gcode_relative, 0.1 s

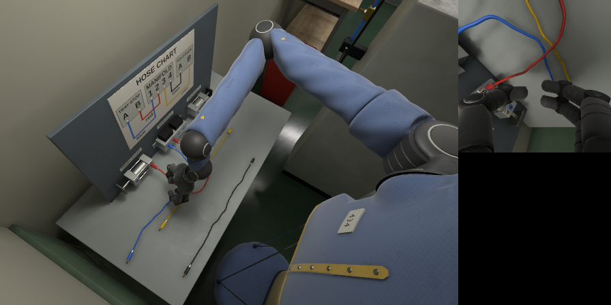R 639 -40 95, 39 13 -91, -76 60 -24, 22, tips 0 -23 158, 15 21 160, -15 21 160. Base. Camera 383 208 1011, 13 -49 -86, -86 -49 15

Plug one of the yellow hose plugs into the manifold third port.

G91 G1 X-10.0 Y21.2 Z-2.5 A-2.1 B3.1 C5.9 S22.1
